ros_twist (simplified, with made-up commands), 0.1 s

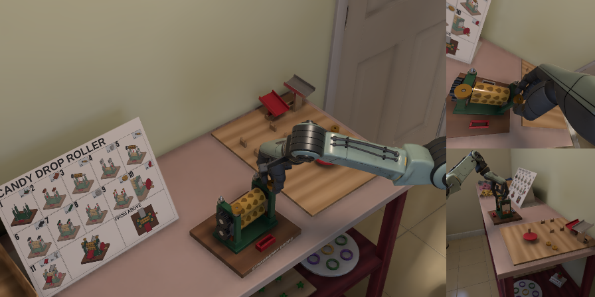R 538 322 171, 0 -1 -100, 88 -48 0, 21, tips 19 37 148, 32 78 150, 7 76 150, -14 52 67. Base. Camera -197 1321 1358, 51 -56 -66, -74 -67 0

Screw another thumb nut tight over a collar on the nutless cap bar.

twist: {linear: {x: -0.003, y: -0.005, z: 0.001}, angular: {x: -0.02, y: 0.01, z: 1.36}}
gripper: {position: 0.026}
thumb: {thumb_x: 0.000, thumb_y: 0.000, thumb_z: 0.000}
index: {index_x: 0.000, index_y: 0.000, index_z: 0.000}
middle: {middle_x: 0.000, middle_y: 0.000, middle_z: 0.000}
ring: {ring_x: 0.000, ring_y: 0.000, ring_z: 0.000}
cmd_vel: {linear: {x: 0.000, y: 0.000}, angular: {z: 0.00}}
